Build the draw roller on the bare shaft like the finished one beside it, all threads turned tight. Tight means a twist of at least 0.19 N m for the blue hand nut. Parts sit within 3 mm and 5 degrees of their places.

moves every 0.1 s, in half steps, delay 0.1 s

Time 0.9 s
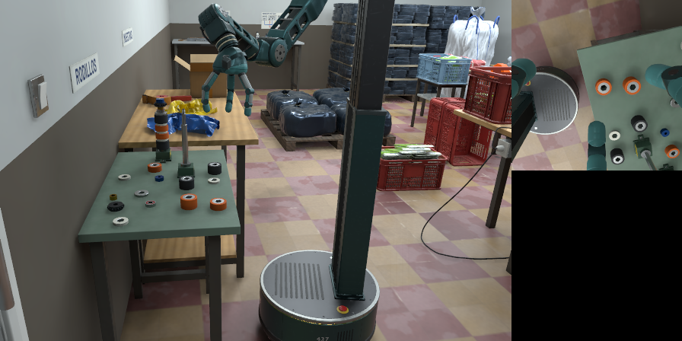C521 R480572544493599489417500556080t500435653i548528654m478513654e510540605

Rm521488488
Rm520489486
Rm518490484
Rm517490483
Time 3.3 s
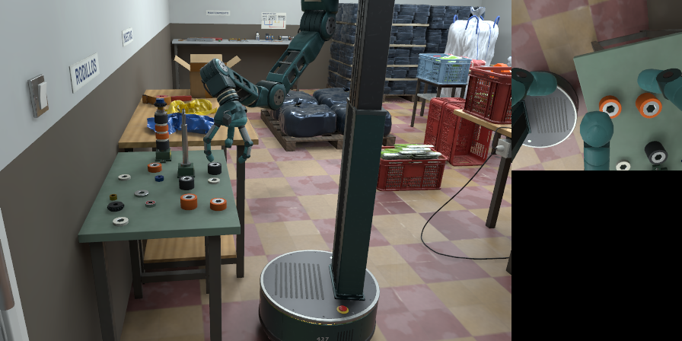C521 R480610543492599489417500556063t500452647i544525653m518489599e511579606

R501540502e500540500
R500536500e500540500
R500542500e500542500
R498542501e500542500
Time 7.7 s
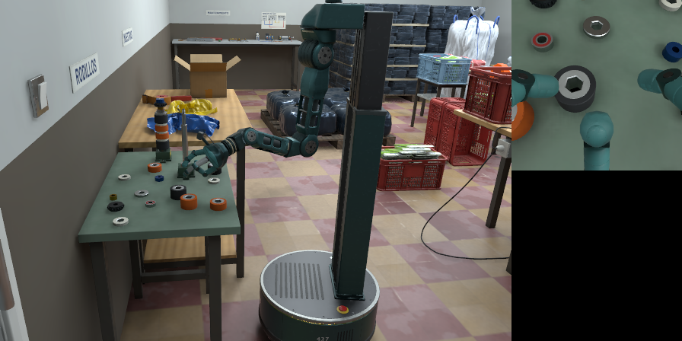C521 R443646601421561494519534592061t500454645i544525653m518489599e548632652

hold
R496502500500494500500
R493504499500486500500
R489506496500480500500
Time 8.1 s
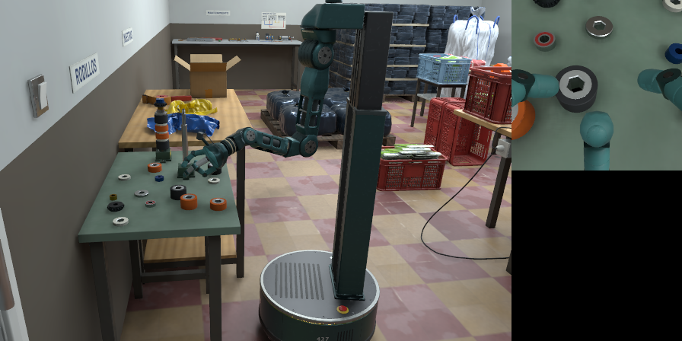C521 R443646601422561490515534593061t500454645i544525653m518489599e548632652

R488508492500474500500
R485508491500472500500
R485506491500470500500
R485506491500470500500
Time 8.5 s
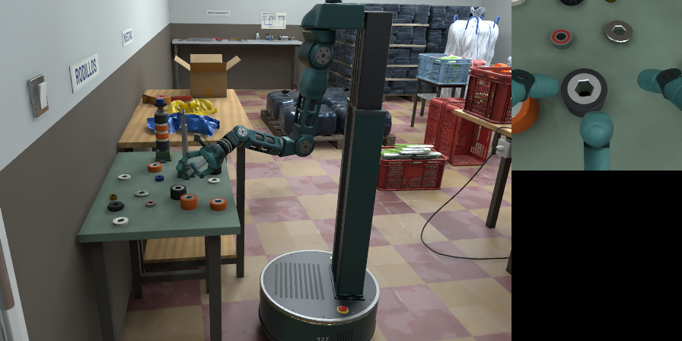C521 R440648599425561474495534594061t500454645i544525653m518489599e543631651

R486508493500470500500
R486508493500470500500
R486510493500472500500
R491524493500480500500
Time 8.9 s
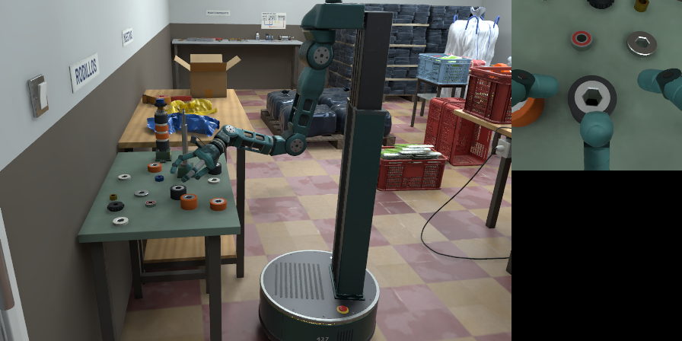C521 R437650597432561459475534591061t500454645i544525653m518489599e535630651

R496540495499490498500
R497544499
R500538500
R500532500
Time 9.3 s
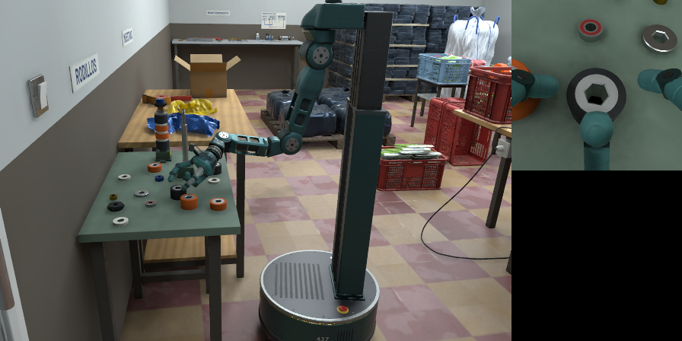C521 R436658596435561455471534589061t500454645i544525653m518489599e533629651

R501530502
R500518500
R500506500
hold
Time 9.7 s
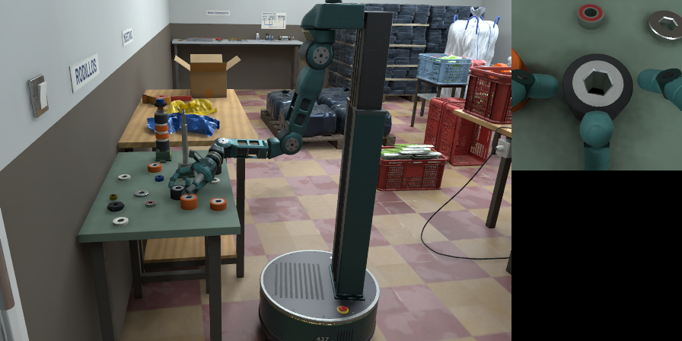C521 R436662596435561455471534589061t500454645i544525653m518489599e533629651

hold
Rt500510499i493496500m501500500
Ri495497501
Rt500509499i495497501
Rt500505499i495497501
Rt500504499i494497501
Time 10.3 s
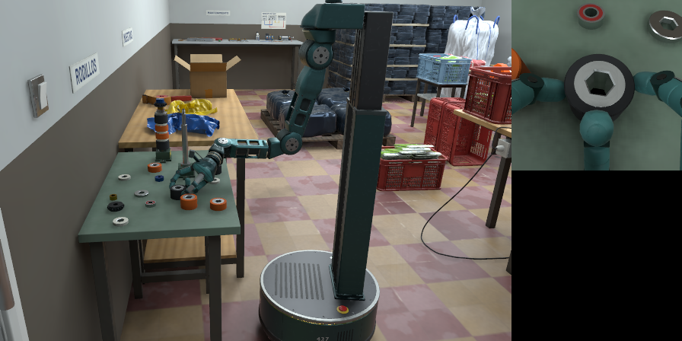C521 R436662596435561455471534589051t500464644i538522654m519489599e533629651

Rt500503499i494496500
Ri493496499
Rt500502499
hold
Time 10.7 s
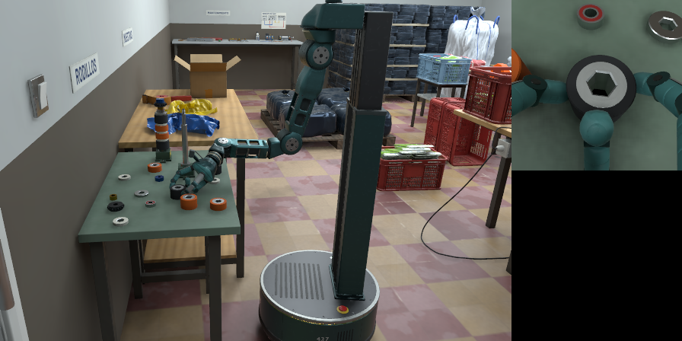C521 R436662596435561455471534589050t500465644i537521654m519489599e533629651

hold
R500484500
R500464500
R497440503500502500500
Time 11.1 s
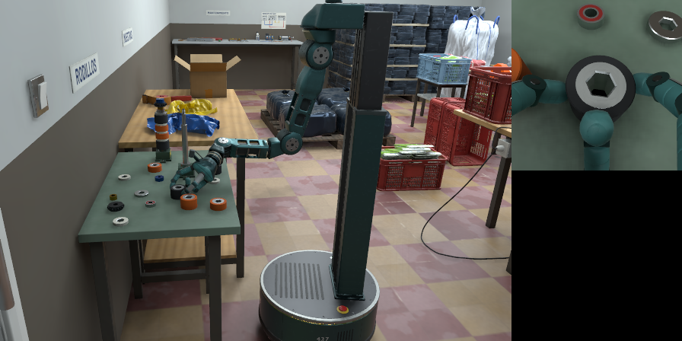C521 R436660596435561456471534589050t500464644i536521654m519489599e534629651

R496424511501508502500
R489412526501520502500
R484408539502530499500
R480408545500536500500
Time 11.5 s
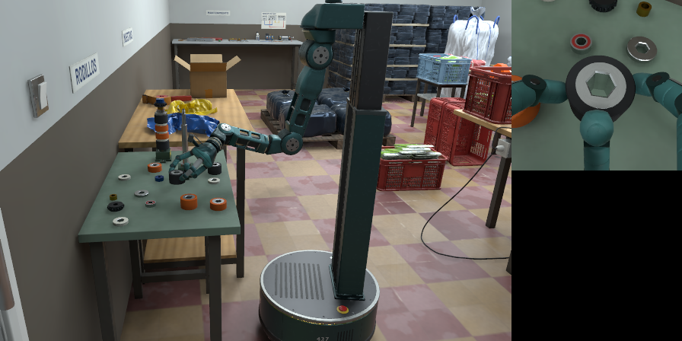C521 R435644600430562463480533592050t500464644i536521654m519489599e534629651

R478408546500538500500
R478408546500538500500
R480406545498540501500
R482410545499538503500
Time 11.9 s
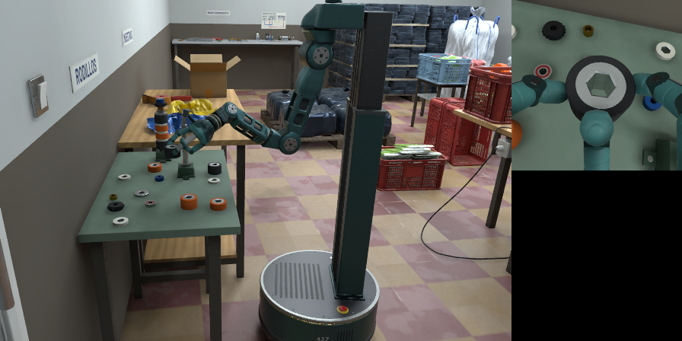C521 R430623611423562484507533594050t500464644i536521654m519489599e529628649

R483410546501538502500
R481410547500538500500
R482414545500538500500
R483418542500536500500
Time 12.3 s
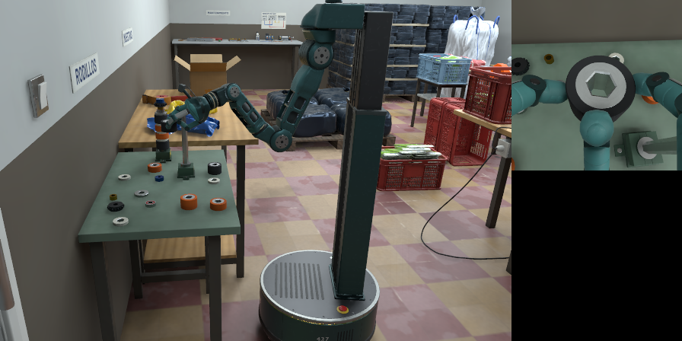C521 R425604621421561506533534588050t500464644i536521654m519489599e518623645

R486426539500534500500
R488442529500526500500
R493460518501518502500
R498478510
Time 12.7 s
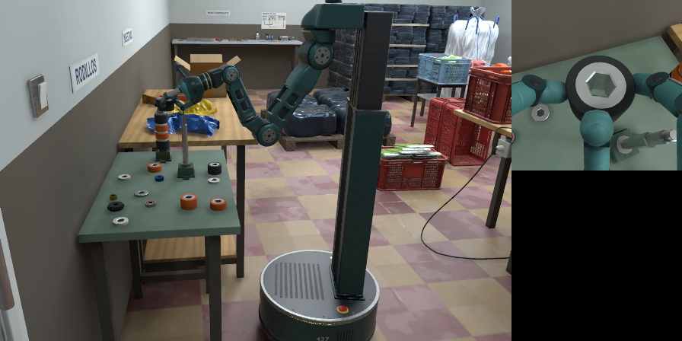C521 R422589630425561524552534578050t500464644i536521654m519489599e508616640

hold
R501498502
hold
R502500504
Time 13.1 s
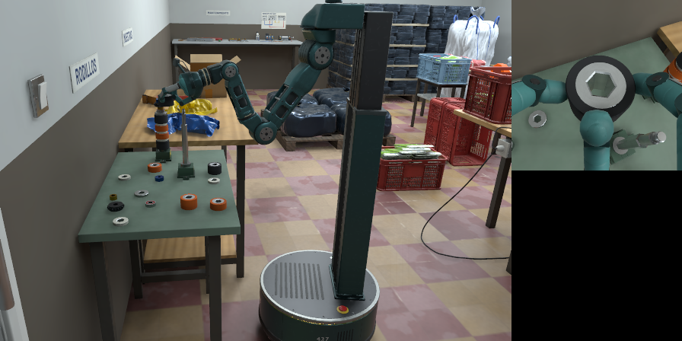C521 R422588630425561524553534578050t500464644i536521654m519489599e507616640

R513502514
R526504530502500499500
R540506548
R548508556
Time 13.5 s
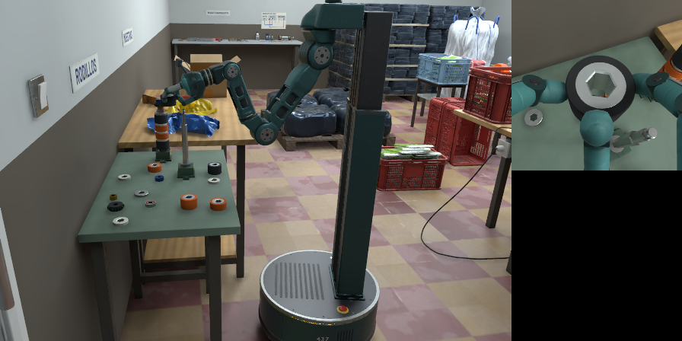C521 R426589635425561525553533578050t500464644i536521654m519489599e510618643

R544508551499500498500
R532508539
R518514523
R512522512502502499500
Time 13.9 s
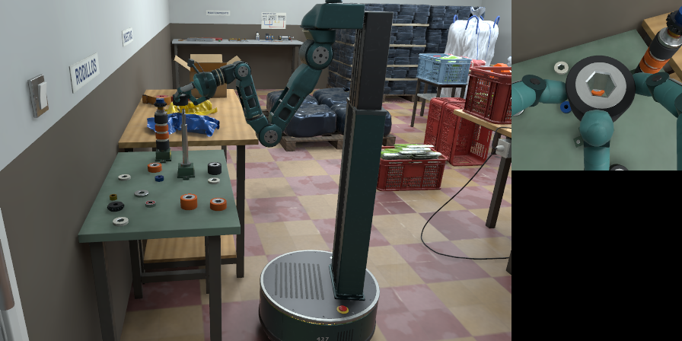C521 R434592645425562524553533578050t500464644i536521654m519489599e515622649

R505530507
R501538502502500499500
R500552500
R502560499
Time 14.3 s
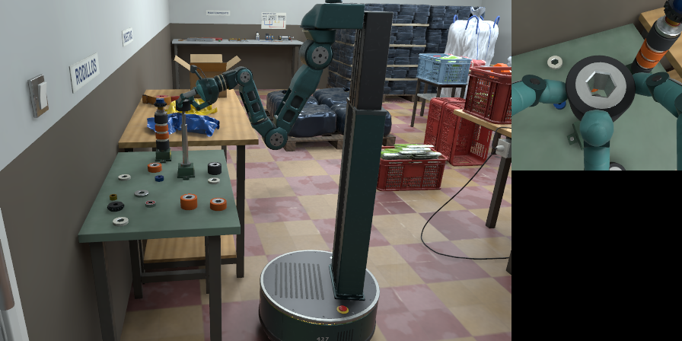C521 R435600646426562526554532578050t500464644i536521654m519489599e523626650

R502552499
R500538500
R500528500
R500526500
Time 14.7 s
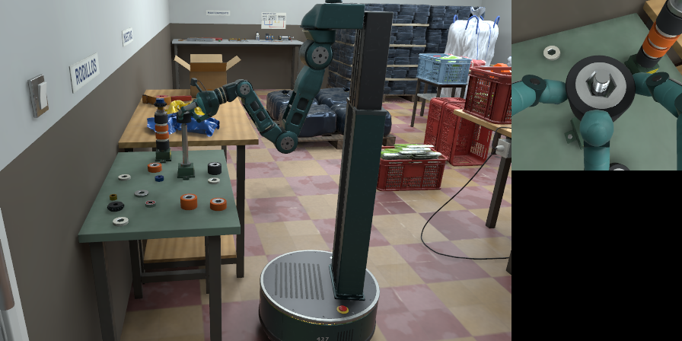C521 R435610646426562526554532578050t500464644i536521654m519489599e531629652

R500534500
R500544500
R500554500
R500562500
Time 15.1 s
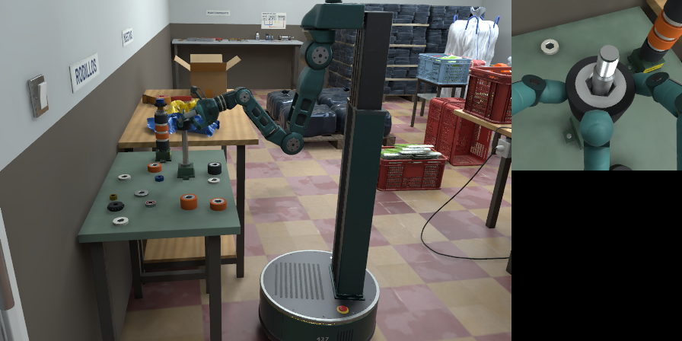C521 R435617646426562526554532578049t500464644i536521654m519489599e538630653

R500568500
R500574500
R500574500
R500574500
